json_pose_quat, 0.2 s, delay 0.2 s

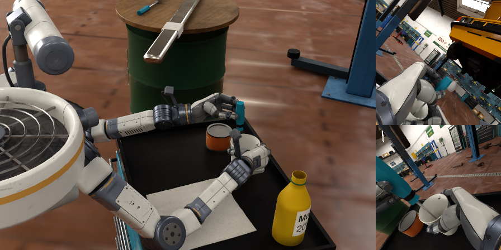R 615 -132 999, 33 85 -41, 93 -36 2, 79, tips 15 1 125, 21 95 126, 4 95 126, -12 93 122, -27 93 108. L 585 -115 1135, 34 -94 -1, -91 -33 -27, 18, tips 15 -28 124, 21 -62 126, 4 -60 125, -13 -56 122, -28 -57 109. Camera -227 -941 1829, 51 67 -54, 80 -59 3
{"right": {"position": [0.615, -0.132, 0.999], "rotation": [0.302, -0.690, -0.480, -0.450], "gripper": 0.079, "thumb": [0.015, 0.001, 0.125], "index": [0.021, 0.095, 0.126], "middle": [0.004, 0.095, 0.126], "ring": [-0.012, 0.093, 0.122], "little": [-0.027, 0.093, 0.108]}, "left": {"position": [0.585, -0.115, 1.135], "rotation": [0.324, 0.521, -0.481, 0.626], "gripper": 0.018, "thumb": [0.015, -0.028, 0.124], "index": [0.021, -0.062, 0.126], "middle": [0.004, -0.060, 0.125], "ring": [-0.013, -0.056, 0.122], "little": [-0.028, -0.057, 0.109]}}

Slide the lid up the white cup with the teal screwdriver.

{"right": {"gripper": 0.064, "thumb": [0.015, 0.014, 0.126], "index": [0.021, 0.085, 0.127], "middle": [0.004, 0.093, 0.125], "ring": [-0.012, 0.092, 0.122]}, "left": {"position": [0.588, -0.115, 1.139], "rotation": [0.320, 0.502, -0.498, 0.631], "gripper": 0.004, "thumb": [0.019, -0.065, 0.108], "index": [0.020, -0.033, 0.112], "middle": [0.004, -0.053, 0.123], "ring": [-0.012, -0.051, 0.119]}}
